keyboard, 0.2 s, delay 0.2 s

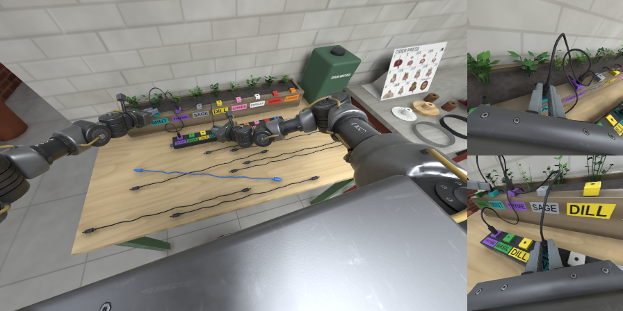R -94 572 550, -66 42 62, 68 0 73, 12. L -382 494 590, 26 41 88, 96 0 -29, 12. Base. Camera 630, 0 83 56, 100 0 0

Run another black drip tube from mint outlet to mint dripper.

R> x12 L> x12
